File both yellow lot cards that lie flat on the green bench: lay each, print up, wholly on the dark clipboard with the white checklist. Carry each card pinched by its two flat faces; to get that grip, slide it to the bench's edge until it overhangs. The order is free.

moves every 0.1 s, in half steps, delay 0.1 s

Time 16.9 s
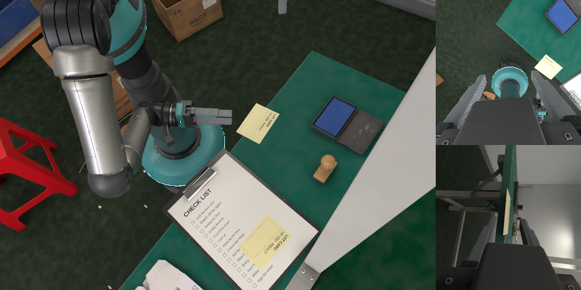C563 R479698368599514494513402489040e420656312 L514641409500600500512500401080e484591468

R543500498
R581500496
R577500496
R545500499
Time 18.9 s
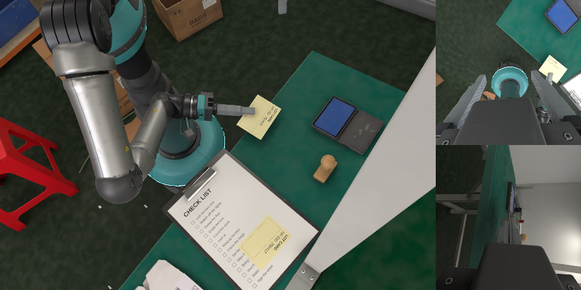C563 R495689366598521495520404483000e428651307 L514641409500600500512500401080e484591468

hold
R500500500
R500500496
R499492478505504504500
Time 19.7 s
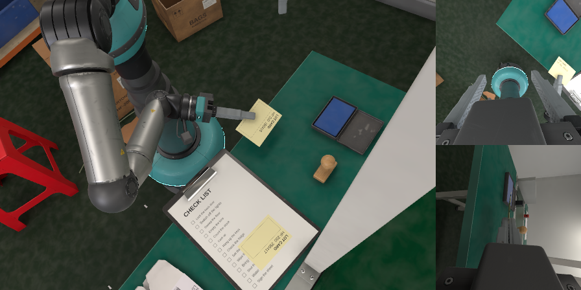C563 R495685357595530492527407477000e429642299 L514641409500600500512500401080e484591468

R476486400511510514500
R473490401508510511500
R473496401507508510500
R471504401507506510500
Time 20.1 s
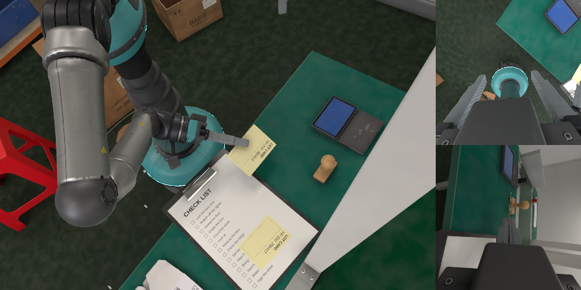C563 R490682336591540489535412467000e431618288 L514641409500600500512500401080e484591468

R472508403507506510500
R471516405506506507500
R471526410504506506500
R477536430505506504500
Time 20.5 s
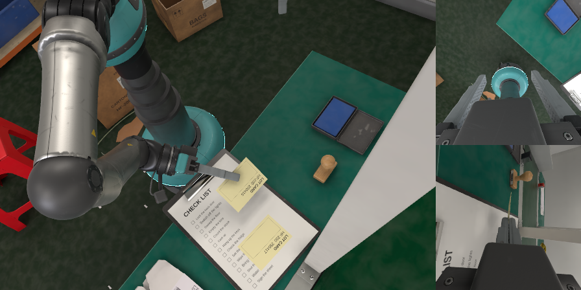C563 R483684316588546487539416462000e435599287 L514641409500600500512500401080e484591468

R486536454503504504500
R491532476
R495522491
R498512499
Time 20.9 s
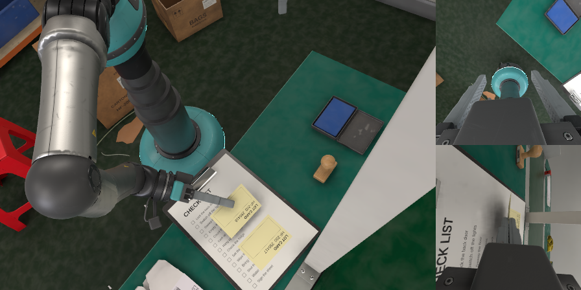C563 R479691305586549486540418459000e435599287 L514641409500600500512500401080e484591468

hold
hold
R502500501500500500518
hold
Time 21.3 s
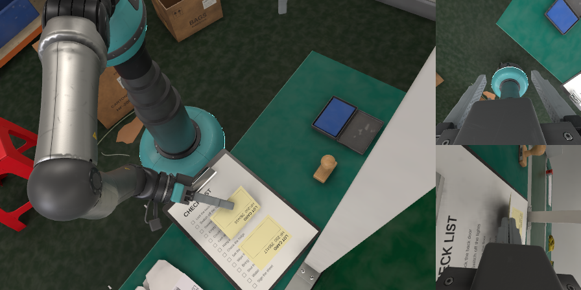C563 R479693305586549486540418459000e434601287 L514641409500600500512500401080e484591468

hold
hold
R499500502
R491508509
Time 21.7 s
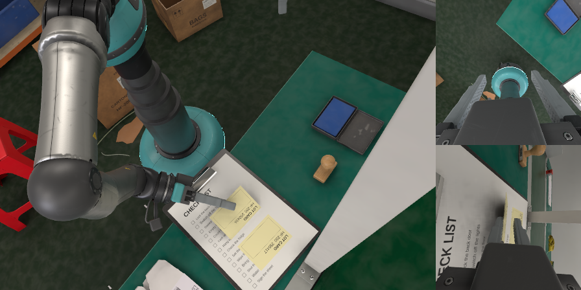C563 R479693305586549486540418459018e434601287 L514641409500600500512500401080e484591468

R481518518
R470514526
R468504531
R471492529
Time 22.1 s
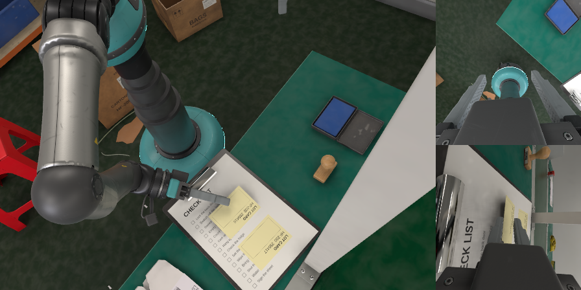C563 R475695309586549486540418459018e433605287 L514641409500600500512500401080e484591468

R478480523
R484462515
R492448507500500500540
R507440494500500500540
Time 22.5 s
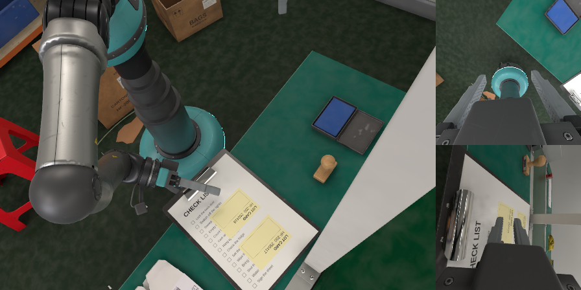C563 R470689313586549486540418459018e432604287 L514641409500600500512500401080e484591468

R520436481500500500540
R525436474500500500540
R525436474500500500540
R521448479501500498535
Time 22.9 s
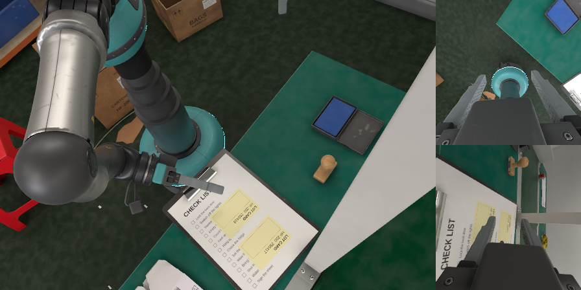C563 R474676309586550486541418459049e439588289 L514641409500600500512500401080e484591468

R516462485
R508482493
hold
hold
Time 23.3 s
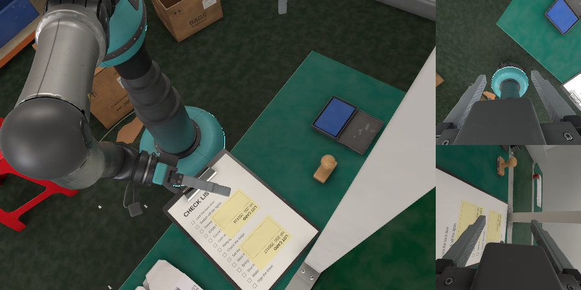C563 R477669306586549486540418459080e442577292 L514641409500600500512500401080e484591468

R500500500
hold
hold
hold
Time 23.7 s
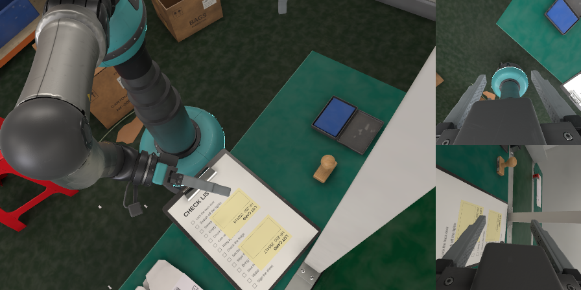C563 R477669306586549486540418459080e442578292 L514641409500600500512500401080e484591468

hold
hold
hold
hold
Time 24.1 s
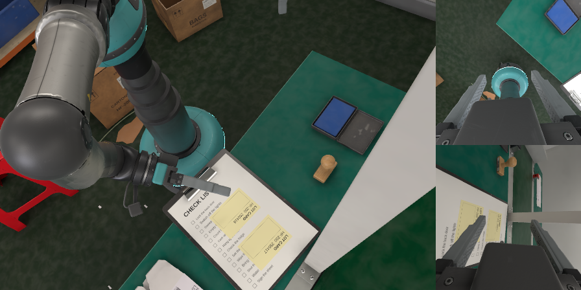C563 R477669306586549486540418459080e442578292 L514641409500600500512500401080e484591468

done
